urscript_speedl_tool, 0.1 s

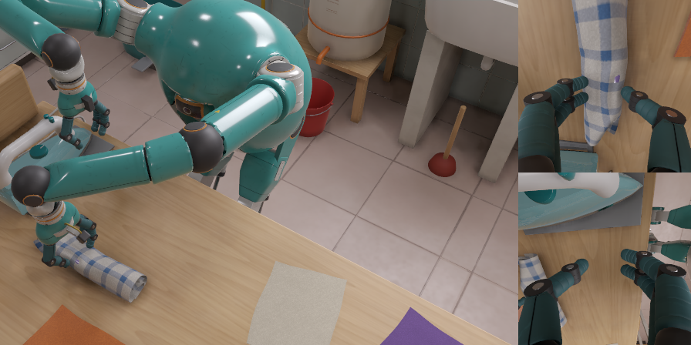R -388 923 917, 0 100 1, 57 0 82, 42, tips 0 -30 146, 12 29 147, -12 29 147. L -383 1005 660, 6 100 8, -56 10 -82, 42, tips 0 30 146, 12 -29 147, -12 -29 147. Base. Camera 1052, 0 75 66, 100 0 0

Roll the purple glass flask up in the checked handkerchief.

speedl(in_tool([0.000, 0.000, 0.000, 0.00, 0.00, 0.00]), a=5) # right
rq_move(171) # right
set_thumb([0.000, 0.000, 0.000]) # right
set_index([0.000, 0.000, 0.000]) # right
set_middle([0.000, 0.000, 0.000]) # right
speedl(in_tool([-0.005, 0.060, -0.028, -0.42, 0.00, 0.02]), a=5) # left
rq_move(171) # left
set_thumb([0.000, 0.000, 0.000]) # left
set_index([0.000, 0.000, 0.000]) # left
set_middle([0.000, 0.000, 0.000]) # left
set_base([0.000, 0.000, 0.00])
